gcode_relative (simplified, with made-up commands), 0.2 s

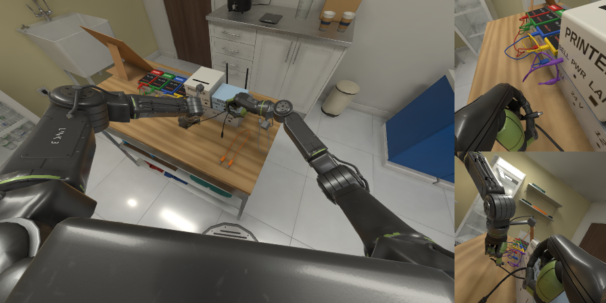R 589 65 151, 14 67 -73, 35 65 67, 0, tips 18 39 107, 20 51 109, 7 46 63, -10 43 56, -22 42 51. L 607 235 44, 34 -24 -91, -23 -96 16, 0, tips 17 -36 106, 19 -55 108, 7 -45 63, -10 -43 56, -22 -42 51. Base. Head 7 57. Camera 95 9 605, 54 7 -84, 12 -99 0

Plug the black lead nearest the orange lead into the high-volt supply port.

T1 G91 G1 X0.0 Y0.0 Z0.0 A0.0 B0.0 C0.0 S0.5
T2 G91 G1 X3.1 Y0.6 Z-12.5
